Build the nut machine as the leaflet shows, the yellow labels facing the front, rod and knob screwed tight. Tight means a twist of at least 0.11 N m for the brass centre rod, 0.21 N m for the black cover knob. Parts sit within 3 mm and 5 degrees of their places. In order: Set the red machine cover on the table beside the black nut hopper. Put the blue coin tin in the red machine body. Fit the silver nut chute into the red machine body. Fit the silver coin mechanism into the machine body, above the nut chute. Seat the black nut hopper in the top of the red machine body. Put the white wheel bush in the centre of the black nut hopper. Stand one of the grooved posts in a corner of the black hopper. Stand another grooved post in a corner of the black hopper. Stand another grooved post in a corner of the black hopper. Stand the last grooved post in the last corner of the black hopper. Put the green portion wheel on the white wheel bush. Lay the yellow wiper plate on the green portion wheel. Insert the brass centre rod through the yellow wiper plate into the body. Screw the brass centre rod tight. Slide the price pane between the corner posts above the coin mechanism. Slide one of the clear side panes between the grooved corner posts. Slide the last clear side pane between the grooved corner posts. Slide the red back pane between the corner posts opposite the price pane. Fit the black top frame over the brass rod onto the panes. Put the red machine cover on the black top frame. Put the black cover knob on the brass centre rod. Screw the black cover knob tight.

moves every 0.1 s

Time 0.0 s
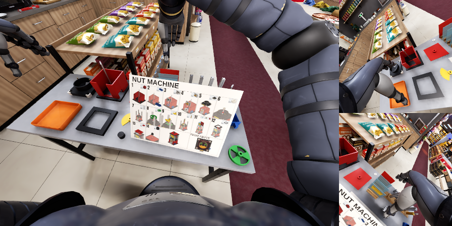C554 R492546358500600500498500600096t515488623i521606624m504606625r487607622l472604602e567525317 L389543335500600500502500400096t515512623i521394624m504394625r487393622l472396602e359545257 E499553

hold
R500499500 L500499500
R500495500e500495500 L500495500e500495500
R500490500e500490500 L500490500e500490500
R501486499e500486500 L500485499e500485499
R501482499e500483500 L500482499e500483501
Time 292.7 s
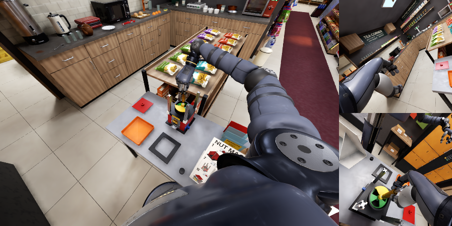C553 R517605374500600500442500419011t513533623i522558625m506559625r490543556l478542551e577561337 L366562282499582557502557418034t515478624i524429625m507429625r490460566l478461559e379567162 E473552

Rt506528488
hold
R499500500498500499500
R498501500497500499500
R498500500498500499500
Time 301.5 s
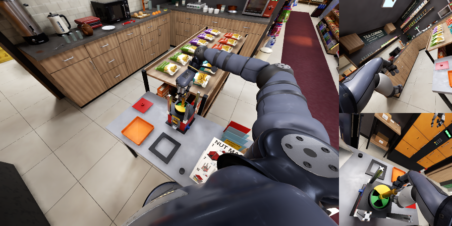C553 R516611374501600500417501445011t513533624i524558625m506559624r490540563l479540557e583555334 L366562282499582557502557418034t515478624i524429625m507429625r490460566l478461559e379566162 E473552

R501499499500553501500t506530487m499487494r500500497e541494473
R500499499500552500500l500500498
R500499499500548500500i497484494r500500497l500500498
R500499499501543501500
R500499499501539501500t507529488r500501497l500501498
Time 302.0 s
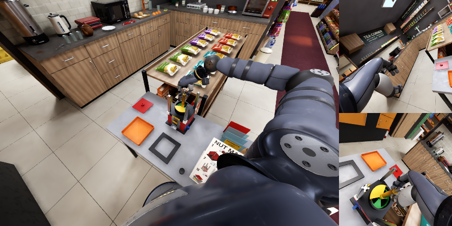C553 R516612374500600500405500531011t513533623i523559625m505559624r490540559l479540554e601553321 L366563282499582557502557418034t515478624i524429625m507429625r490460566l478461559e379567162 E473552

R500499499500537500500
R500499499500537500500t507528488r500501498l500501498
R500499498500538500500t506527489r500501498l500501498
R500499498500538499500
R500499499501539499500t506525490i498484494m500487494r499501499
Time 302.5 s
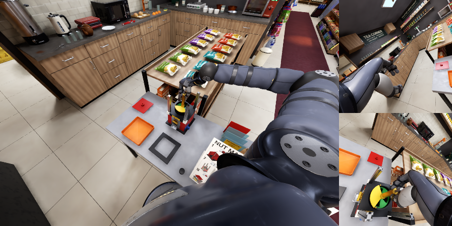C553 R516612374500600499447501585011t513534624i523559626m505559625r490542556l478541551e603552319 L366563282499582557502557418034t515478624i524429625m507429625r490460566l478461559e379567162 E473552

R500499499501544500500r499502499
R500499499500550500500t506524490m500488494e473503524
R499499499500553499500t505523491i496485494
R499499499500553499500m501490495
R499499500500553499500
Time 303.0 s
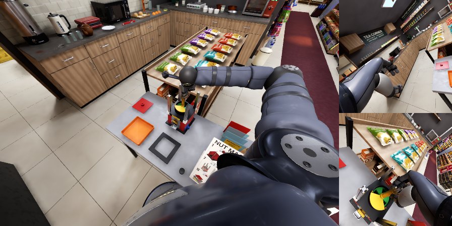C553 R516611374499600500538501592010t514533624i524560626m505558624r490543556l478542551e588555331 L366563282499582557502557418034t515478624i524429625m507429625r490460566l478461559e379567162 E473552

R499499500500553499500e456508524
R499499499500543499500e463502518
R499499500500529499500t504523491e476497511
R500498500500515499500
hold
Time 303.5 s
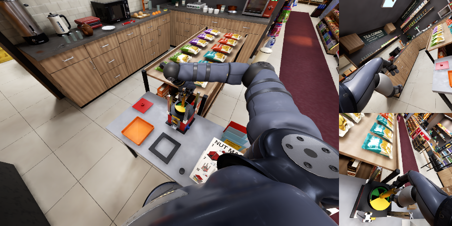C553 R516611374500600500582500557011t514533624i524560626m506558624r490543556l478542551e573556339 L366563282499582557502557418034t515478624i524429625m507429625r490460566l478461559e379567162 E473552

R500499500500501500500t504518494i497487495m500493497
Rt504515495i498488495m500494497
Rt503513496i498489496m500495498
Rt501506499i499495499m500498499e499494501
Rt499500500i499501500m500501500
